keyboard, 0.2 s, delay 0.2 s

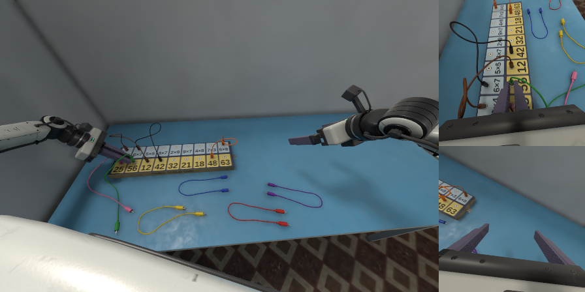R 322 361 381, -8 76 65, 93 -18 32, 128. L -406 528 394, 57 82 11, 19 0 -98, 12. Base. Head 14 48. Camera 589, 0 74 67, 100 0 0

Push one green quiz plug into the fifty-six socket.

L> a2 f8 s3 e1 x12
